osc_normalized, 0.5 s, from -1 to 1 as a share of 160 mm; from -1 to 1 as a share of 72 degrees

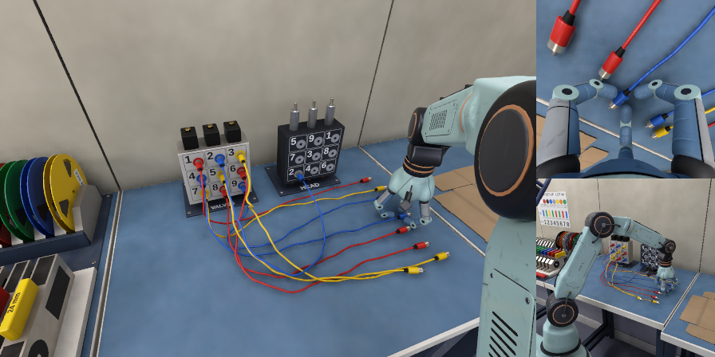R 418 -275 0, 0 -5 -100, 98 18 -1, 27, tips 0 -21 133, 19 11 132, -18 11 133. Base. Head -18 38. Camera 76 184 488, 75 -24 -62, -31 -95 0

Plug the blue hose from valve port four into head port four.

[0.001, 0.001, -0.003, 0.000, 0.000, 0.000, 0.82, 0.000, 0.033, 0.001, -0.037, -0.022, -0.002, 0.041, -0.024, 0.002, 0.000, 0.000, 0.000, 0.000, 0.000]
